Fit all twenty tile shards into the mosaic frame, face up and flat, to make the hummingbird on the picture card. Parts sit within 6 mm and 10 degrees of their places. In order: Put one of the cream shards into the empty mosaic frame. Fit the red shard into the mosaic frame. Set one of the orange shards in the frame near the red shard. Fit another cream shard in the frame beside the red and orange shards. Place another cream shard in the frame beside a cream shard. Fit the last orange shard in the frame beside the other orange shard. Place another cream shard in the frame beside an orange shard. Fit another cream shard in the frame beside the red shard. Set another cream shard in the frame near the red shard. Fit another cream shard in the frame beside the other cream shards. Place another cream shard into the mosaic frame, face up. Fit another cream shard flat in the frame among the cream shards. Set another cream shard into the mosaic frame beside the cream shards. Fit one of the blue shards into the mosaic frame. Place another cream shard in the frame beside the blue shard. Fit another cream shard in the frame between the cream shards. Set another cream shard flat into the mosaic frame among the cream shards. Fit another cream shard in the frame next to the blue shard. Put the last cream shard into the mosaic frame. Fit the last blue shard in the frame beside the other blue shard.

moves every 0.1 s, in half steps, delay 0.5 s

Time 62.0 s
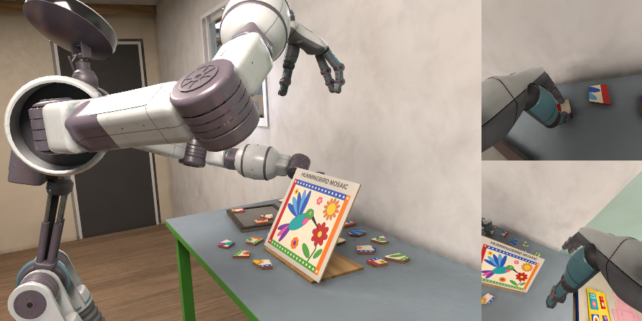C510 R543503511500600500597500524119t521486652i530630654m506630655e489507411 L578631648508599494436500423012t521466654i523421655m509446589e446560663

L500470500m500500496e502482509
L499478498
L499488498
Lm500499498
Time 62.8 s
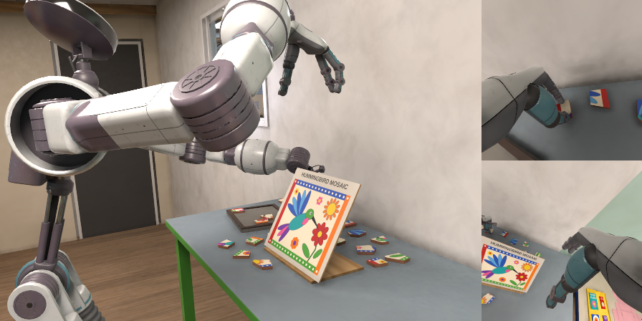C510 R543502511500600500597500524119t521486652i530630654m506630655e489507411 L578624647508599494436500423012t521466654i523421655m509446580e446556665

L456464528499508498500
L429462540499514498500
L406468556497518500500e400474584
L394480563497520500500e386472585
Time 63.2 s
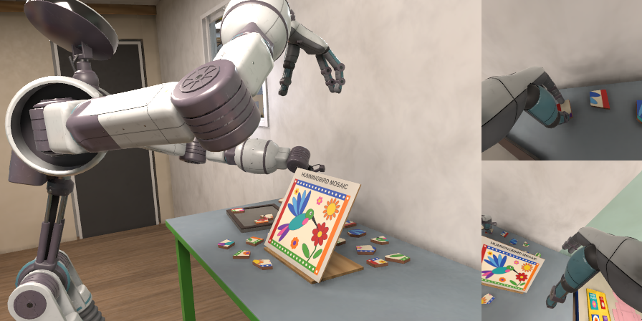C510 R543502511500600500597500524119t521486652i530630654m506630655e489507411 L578623647508599493436500423013t521466654i523421655m509445579e446556665

L388492568497520500500e378474578
L385502565496522501500e375474568
L388498565496522501500e374468561
L389498567497522500500e375462552
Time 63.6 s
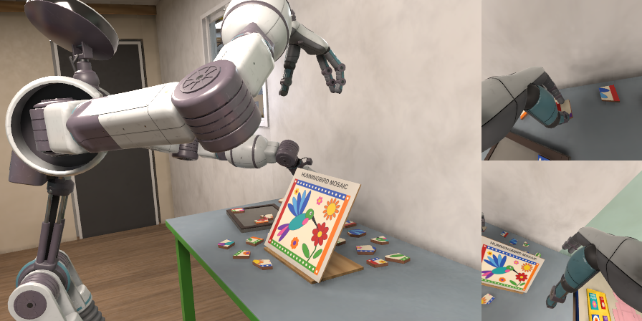C510 R544503511500600500597500524119t521486652i530630654m506630655e489507411 L565615656509599493429501430013t521466654i523421655m509445579e431552679

L388502565497522500500e378458543
L389500567496520501500e380452536
L391502565496520501500
L394510563496520501500
